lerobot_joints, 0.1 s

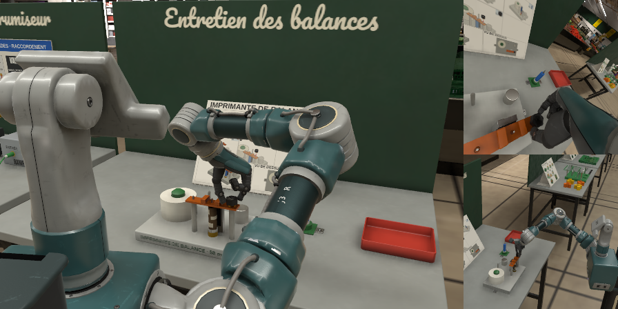R joints 120 26 -112 91 85 -102 121, 583 -120 145, 1 1 -100, 45 -89 -1, 17, tips 15 23 124, 15 67 125, 6 43 74, -10 40 66, -22 39 60. Torso joints 560. Base. Camera -319 -221 572, 94 11 -33, 11 -99 0
{"j1.pos": 120.3, "j2.pos": 25.6, "j3.pos": -111.6, "j4.pos": 91.0, "j5.pos": 85.4, "j6.pos": -101.8, "j7.pos": 120.6, "grip.pos": 18, "thumb_x.pos": 14.9, "thumb_y.pos": 22.9, "thumb_z.pos": 124.1, "index_x.pos": 15.4, "index_y.pos": 66.7, "index_z.pos": 125.1, "middle_x.pos": 5.8, "middle_y.pos": 43.3, "middle_z.pos": 73.8, "ring_x.pos": -10.2, "ring_y.pos": 40.0, "ring_z.pos": 65.7, "little_x.pos": -21.6, "little_y.pos": 39.0, "little_z.pos": 59.9, "t1.pos": 559.7, "forward.pos": 0.0, "left.pos": 0.0, "turn_left.pos": 0.0}

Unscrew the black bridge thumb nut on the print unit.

{"j1.pos": 121.0, "j2.pos": 30.2, "j3.pos": -110.9, "j4.pos": 96.9, "j5.pos": 80.7, "j6.pos": -94.5, "j7.pos": 108.1, "grip.pos": 16, "thumb_x.pos": 15.0, "thumb_y.pos": 22.7, "thumb_z.pos": 124.1, "index_x.pos": 15.4, "index_y.pos": 63.9, "index_z.pos": 125.0, "middle_x.pos": 5.7, "middle_y.pos": 43.6, "middle_z.pos": 74.2, "ring_x.pos": -10.3, "ring_y.pos": 40.0, "ring_z.pos": 65.8, "little_x.pos": -21.4, "little_y.pos": 39.0, "little_z.pos": 60.0, "t1.pos": 559.6, "forward.pos": 0.0, "left.pos": -0.1, "turn_left.pos": 0.0}
